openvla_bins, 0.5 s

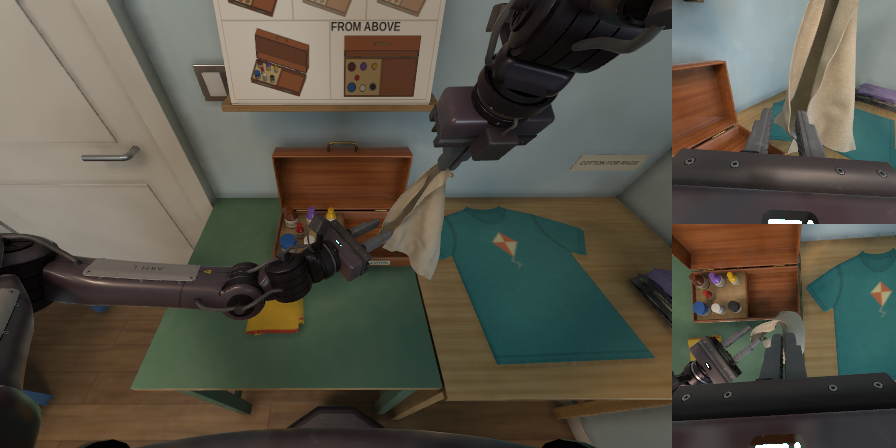R 170 -94 378, -2 27 96, 100 -3 3, 3. L 90 12 517, 81 -37 45, 58 61 -55, 26. Base. Head 0 48. Camera 1431, 0 -67 -75

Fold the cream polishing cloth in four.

128 128 128 128 128 128 10 130 129 128 128 128 128 0 128 128 128 128 128
